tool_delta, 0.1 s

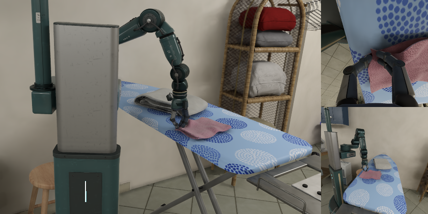R 107 464 1298, 7 100 5, 81 -8 58, 9, tips 0 -13 123, 10 10 123, -10 12 124. Camera 1385, 2 29 96, 100 -6 0

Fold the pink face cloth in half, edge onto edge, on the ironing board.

R500500500500500500491t500524487i500482492m500482492
